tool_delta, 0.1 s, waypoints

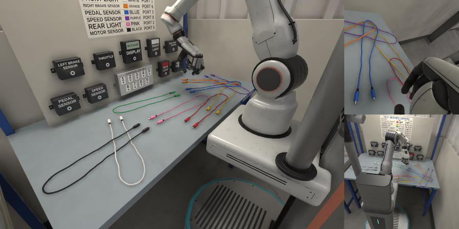R 86 293 915, -16 99 -5, 95 14 -29, 15, tips 25 41 154, 25 92 156, 9 61 105, -15 57 94, -30 56 85. Base. Camera 422, -1 52 86, 100 2 0

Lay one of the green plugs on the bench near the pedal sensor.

R493472549486536519500t500500500i500500500m500500499r500500500l500500500 B500500500
